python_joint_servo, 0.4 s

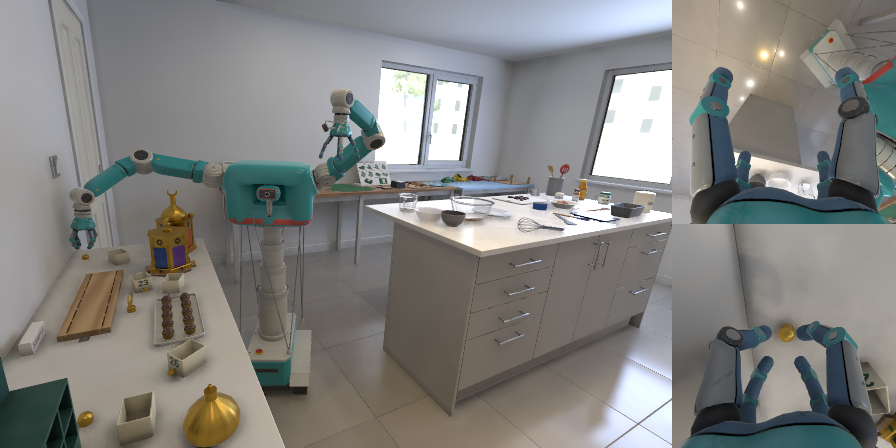R joints 63 103 -103 68 -60 55 78, 304 -762 61, 4 -9 -100, 32 94 -7, 41, tips 0 -27 123, 27 0 123, 0 27 123, -27 0 123. L joints 137 77 -95 88 -50 114 -47, 377 318 484, 0 0 -100, 0 -100 0, 126, tips 0 73 123, 73 0 123, 0 -73 123, -73 0 123. Torso joints 417. Base. Camera 1714 241 577, -96 5 -27, 4 100 4
right.servo_j([1.106, 1.790, -1.791, 1.185, -1.045, 0.961, 1.367])
right.gripper.move(0.041)
right.move_thumb(0.000, -0.027, 0.123)
right.move_index(0.027, 0.000, 0.123)
right.move_middle(0.000, 0.027, 0.123)
right.move_ring(-0.027, 0.000, 0.123)
left.servo_j([2.395, 1.345, -1.652, 1.537, -0.879, 1.982, -0.818])
left.gripper.move(0.126)
left.move_thumb(0.000, 0.073, 0.123)
left.move_index(0.073, 0.000, 0.123)
left.move_middle(0.000, -0.073, 0.123)
left.move_ring(-0.073, 0.000, 0.123)
torso.move(0.417)
base.move(0.000, 0.000, 0.000)

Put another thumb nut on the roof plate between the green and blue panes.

right.servo_j([1.083, 1.770, -1.794, 1.160, -1.032, 0.942, 1.354])
right.move_index(0.028, 0.000, 0.122)
